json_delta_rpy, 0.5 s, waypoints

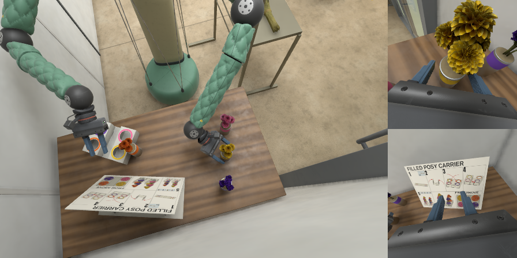R 970 -153 321, 81 8 -57, 10 -99 0, 39. L 980 348 78, 48 68 -56, 82 -58 0, 80. Base. Camera 1168 248 1059, -32 -4 -95, 9 99 -7

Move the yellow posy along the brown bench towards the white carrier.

{"right": {"position": {"x": 0.1, "y": 0.1, "z": 0.0}}, "left": {"position": {"x": 0.3, "y": -0.1, "z": -0.1}, "grip": 0.40}, "base": {"forward": 0.1, "left": 0.0, "turn_left": 0.0}}
